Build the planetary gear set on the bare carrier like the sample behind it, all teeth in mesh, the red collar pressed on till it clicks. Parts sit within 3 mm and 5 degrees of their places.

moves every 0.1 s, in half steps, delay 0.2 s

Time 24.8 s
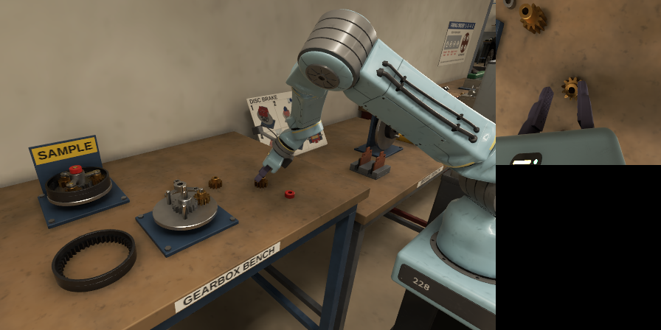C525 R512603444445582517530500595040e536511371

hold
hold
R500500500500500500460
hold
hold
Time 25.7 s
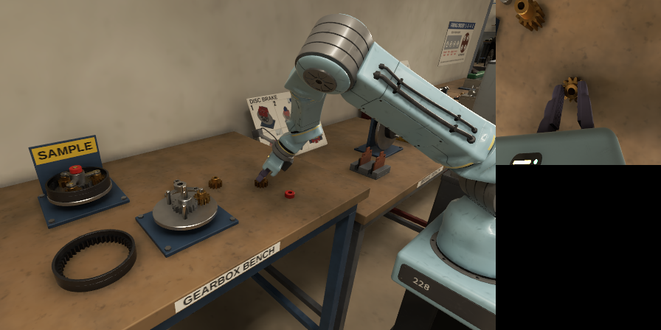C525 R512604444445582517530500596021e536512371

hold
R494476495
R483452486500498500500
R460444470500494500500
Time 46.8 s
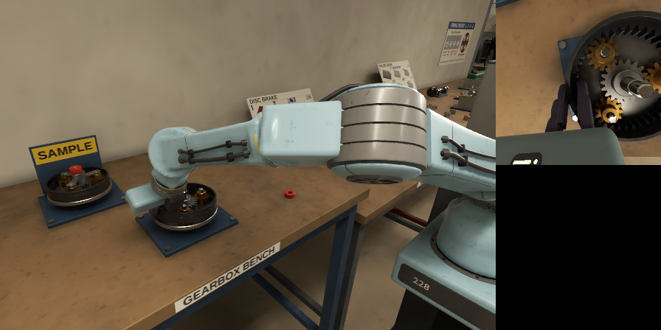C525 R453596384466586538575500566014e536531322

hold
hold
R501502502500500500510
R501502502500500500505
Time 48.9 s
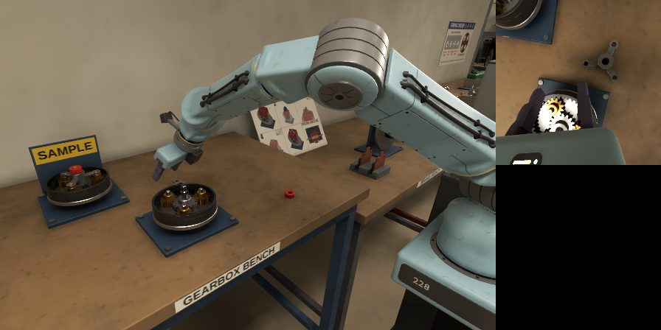C525 R453586422448582525543500590054e535513358

R501542587502470506500
R502550562502476506500
R500552535501482504500
R499534517501490502500
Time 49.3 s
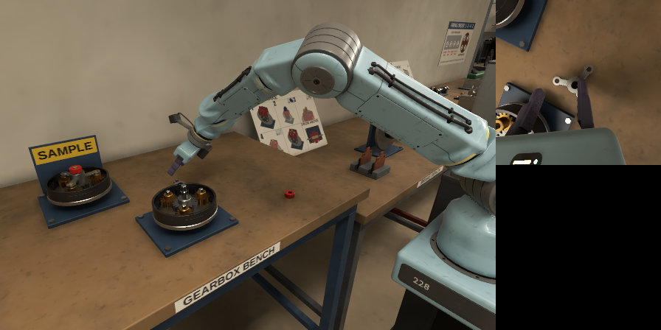C525 R454594440441579514523500597054e534516381

hold
R502500499
hold
R499502498
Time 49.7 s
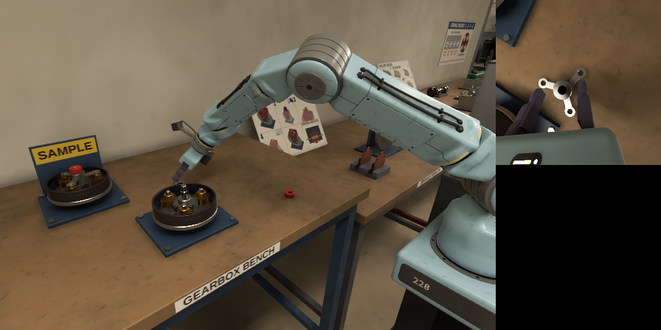C525 R453598442439579512519500598054e534519385

R496510487
R496520478500498500500
R497526482
R498528492
R498524494
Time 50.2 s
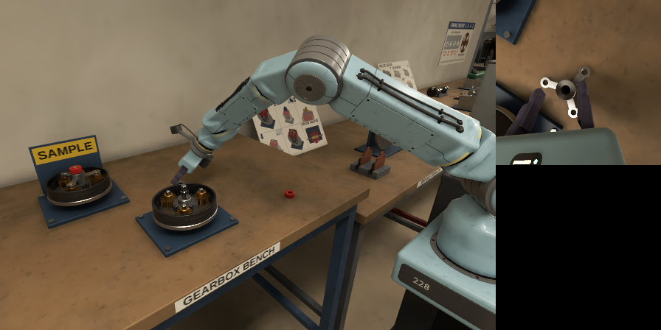C525 R453601439439579511518500598054e533520383

R499516498
R500508500
R500504500
hold
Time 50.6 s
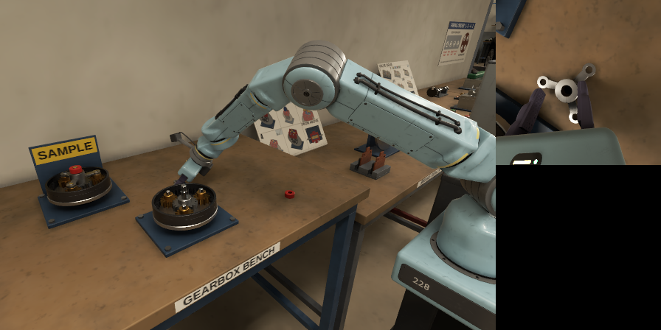C525 R453606438439579511518500598054e532522384

R500500500500500500460
R500500500500500500460
R500500500500500500460
R500500500500500500460
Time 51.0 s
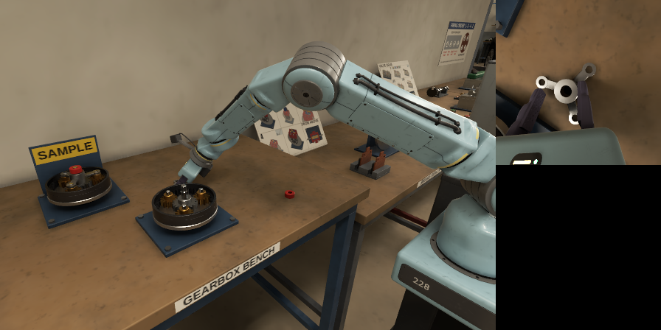C525 R453606438439579511518500598045e532522384

R500500500500500500464
hold
hold
hold
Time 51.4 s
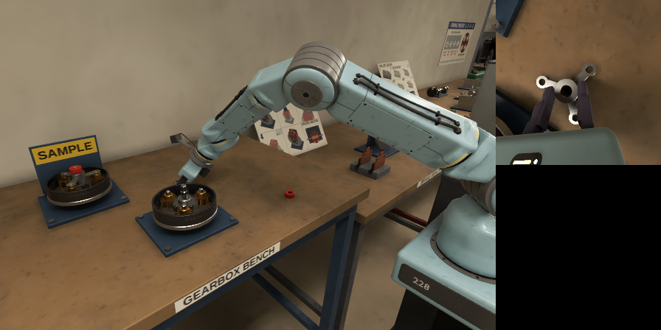C525 R453606438439579511518500598035e532522384

R501474498500496500500
R501444491500490500500
R504422474498480501500
R507418456498470501500
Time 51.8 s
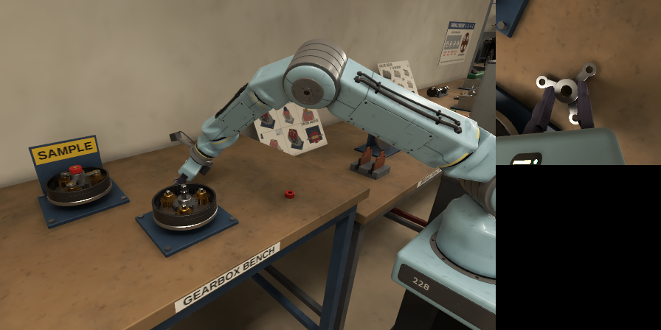C525 R453600438439579509514500599035e533518383

R510426445500464500500
R512436438500462500500
R511446434500464500500
R513450431499464498500
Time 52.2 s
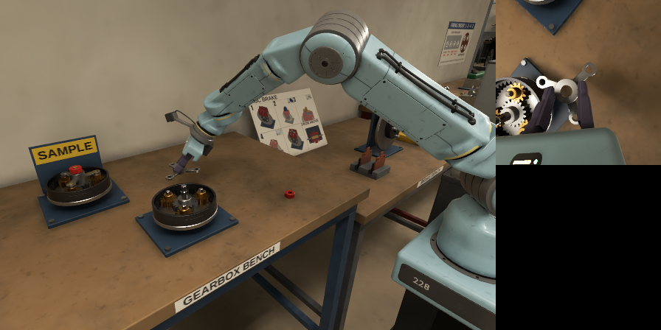C525 R455585426438579494489500599035e540507381

R515456426499464498500
R516464422498464501500
R517478413498462501500
R517494413500464500500
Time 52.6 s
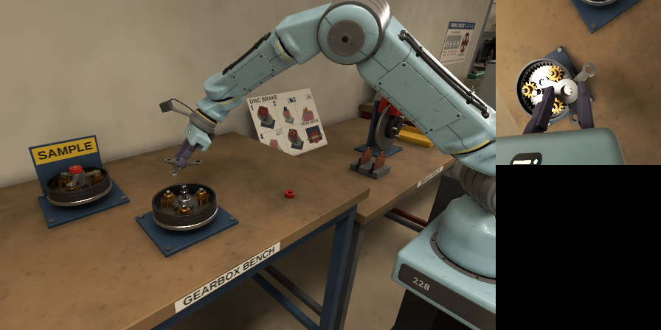C525 R458575411443579477463500593035e546499377

R514518437500472500500
R508532464498482501500
R502528487498490499500
hold
